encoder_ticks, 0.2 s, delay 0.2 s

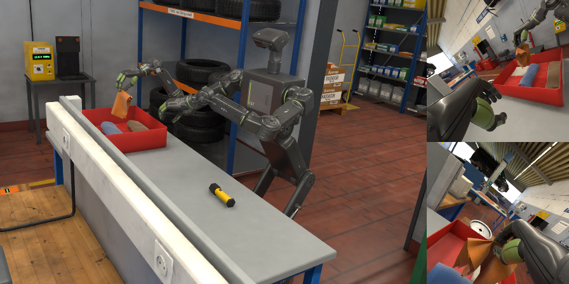R joints 46 33 15 92 -149 80 172, 603 -468 1122, 47 -5 -88, 88 -9 47, 0, tips 15 45 122, 21 60 126, 4 59 125, -12 55 122, -28 55 109. L joints 76 16 -63 82 73 -50 12, 568 -101 1080, 8 -41 -91, -60 70 -37, 32, tips 15 -24 124, 21 -70 125, 4 -70 125, -13 -71 121, -27 -73 109. Torso joints 429. Base. Camera 1607 1395 1670, -62 -70 -36, -77 64 8
2571,2429,2214,3096,353,2958,4010,0,15,45,122,21,60,126,4,59,125,-12,55,122,-28,55,109,2912,2232,1332,2984,2882,1475,2185,32,15,-24,124,21,-70,125,4,-70,125,-13,-71,121,-27,-73,109,429,0,0,2048

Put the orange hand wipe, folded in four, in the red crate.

2573,2427,2211,3100,351,2961,4013,1,18,64,112,21,45,120,5,52,122,-12,54,121,-28,56,109,2911,2236,1334,2988,2885,1476,2183,31,15,-24,124,21,-71,125,4,-71,125,-13,-71,121,-27,-73,109,429,20,-90,2160
